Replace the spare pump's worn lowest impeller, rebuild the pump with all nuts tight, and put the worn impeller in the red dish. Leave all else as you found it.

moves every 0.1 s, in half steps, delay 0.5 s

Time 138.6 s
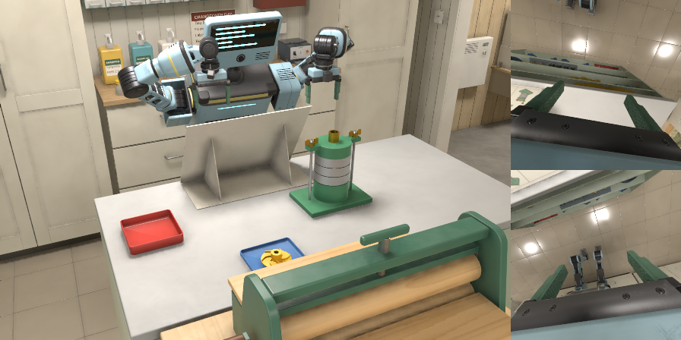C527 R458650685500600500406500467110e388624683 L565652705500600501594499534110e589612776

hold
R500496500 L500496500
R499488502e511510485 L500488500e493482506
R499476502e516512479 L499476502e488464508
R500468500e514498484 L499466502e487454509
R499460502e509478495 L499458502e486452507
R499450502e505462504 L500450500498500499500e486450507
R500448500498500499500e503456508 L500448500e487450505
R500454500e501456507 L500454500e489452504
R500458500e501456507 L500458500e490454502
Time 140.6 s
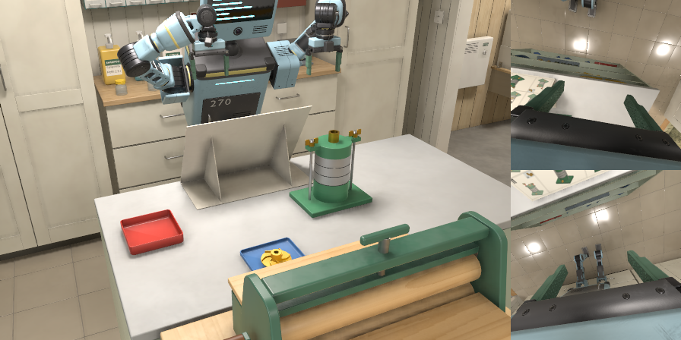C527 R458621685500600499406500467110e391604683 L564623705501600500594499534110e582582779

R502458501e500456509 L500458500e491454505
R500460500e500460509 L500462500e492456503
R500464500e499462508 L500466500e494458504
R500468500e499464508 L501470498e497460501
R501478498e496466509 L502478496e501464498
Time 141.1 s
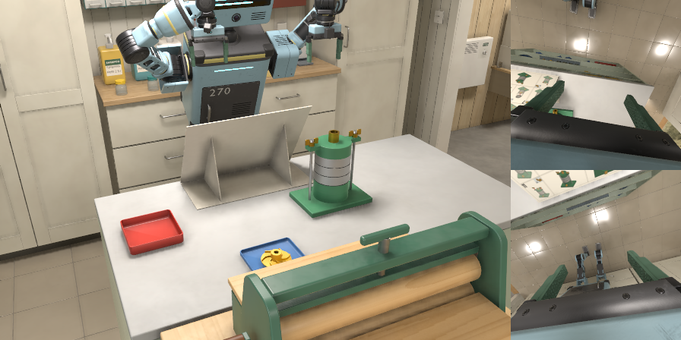C527 R458609685500600499406500467110e391592685 L564611705501600500594499534110e580570780

R502490496e498480505 L500490496
R502502496502500501500e500498500 L502502496502500501500
Re505502498
hold
R499494502
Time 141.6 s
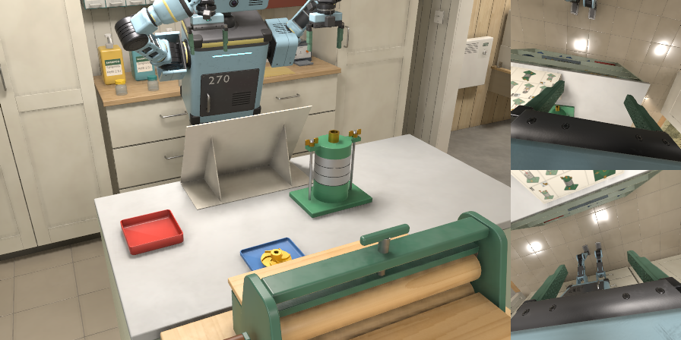C527 R458599685500600499406500467110e391581688 L565602705501600500594499534110e578558780

hold
B501501498
B507504491
B518509479
B529515465
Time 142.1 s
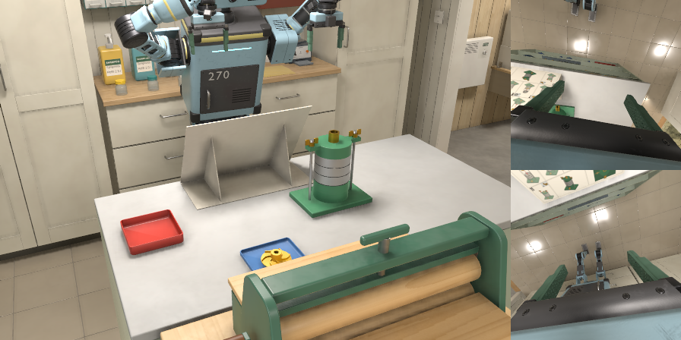C527 R458599685499600500406500467110e391579688 L565602705500600501594500534110e578555779

B539520453
L505504493 B547523444
B553525437
B557527432
B558528430
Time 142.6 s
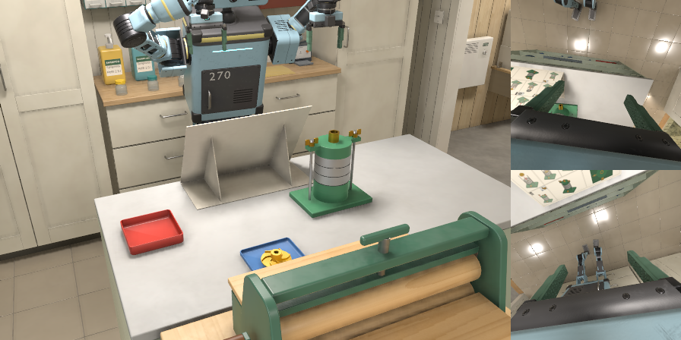C527 R457598682500600500404500471110e390579688 L564601698501600500595499530110e580555774

B556526433
B552525437
B546522444
B538519453
B529514465
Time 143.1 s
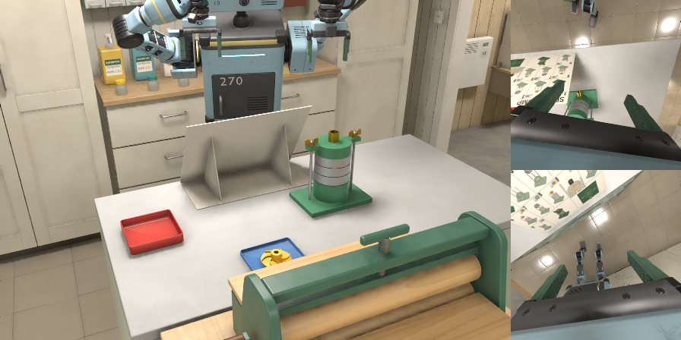C527 R452599663500600500400500494110e389579685 L561602653501600501600499507110e593555727

B518509478
hold
hold
hold
hold
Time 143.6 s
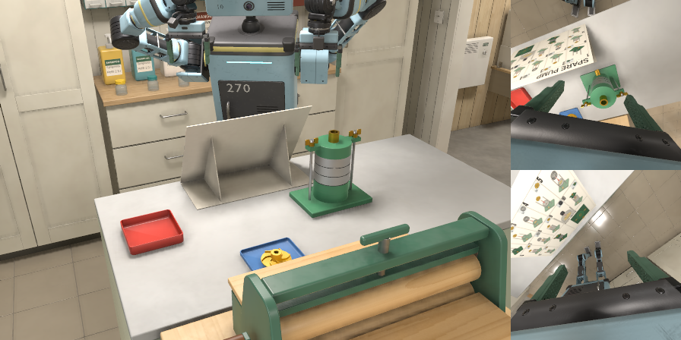C527 R444599646500600500401500515110e386579682 L548602614501600501599499486110e595555678

hold
hold
hold
hold
E502501
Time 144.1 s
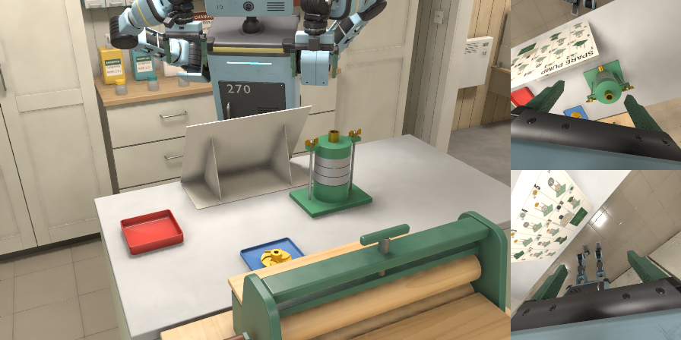C527 R443598646500600500402500517110e386579681 L545601611501600500599499484110e594555669

E519513
E546532
E572551
L500500500 E582557
R500500500 E568547
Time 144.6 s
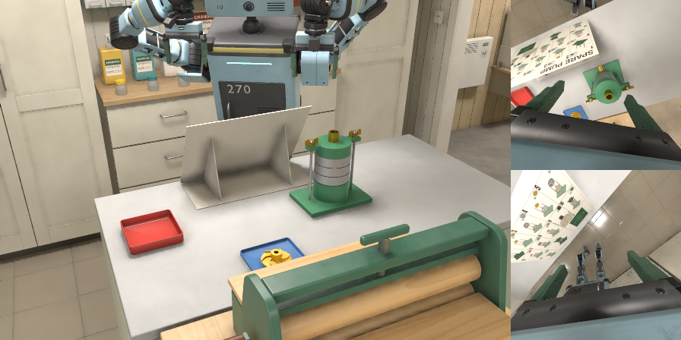C527 R443599646500600500402500517110e386579681 L546602611501600501599499484110e594555669

hold
hold
hold
hold
hold
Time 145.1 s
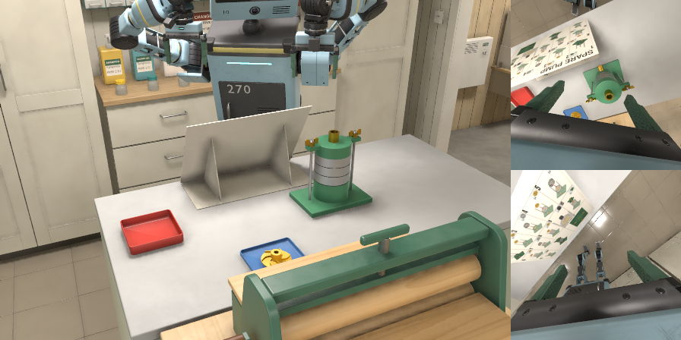C527 R443599645500600500402500517110e386579681 L546602610501600501599500484110e594555669

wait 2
B501499497
B506494488
B513488474
B520481460
B525475448
B529470439
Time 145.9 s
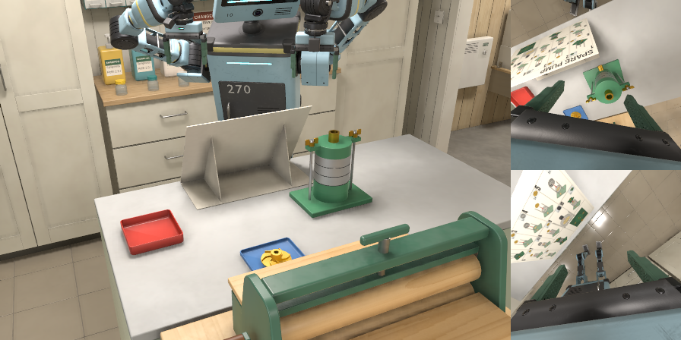C527 R443599645500600500402500517110e386579681 L546602610501600501599499484110e594555669

B533467432
B534465428
B534465427
B533467430
B531469436
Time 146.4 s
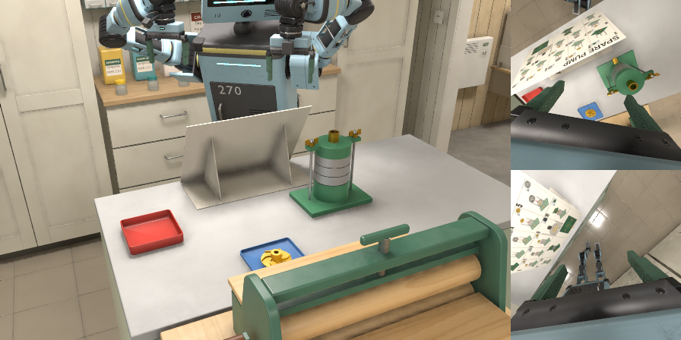C527 R424599646499600500404499529110e371579688 L522602599500600501596500473110e576555653

B526473445
B521479455
B515485467
B508492482
hold
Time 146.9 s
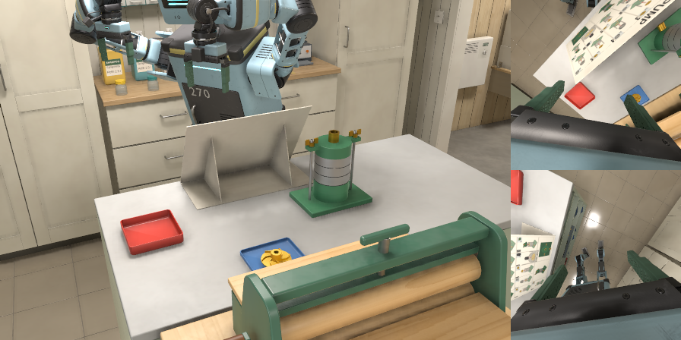C527 R379599656500600500415500553110e340579711 L462602585501600501585499448110e528555622

hold
hold
hold
hold
hold
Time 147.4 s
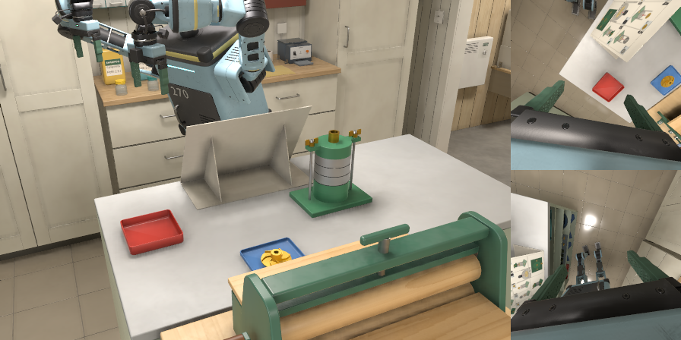C527 R356599667500600500424500565110e326579727 L426602585501600500577499436110e498555611

hold
hold
R502494501 L502492501
R503476503499500502500e508478506 L503474503499500502500e505482505
R503454505497500503500e515458513 L503454505497500503500e508468508
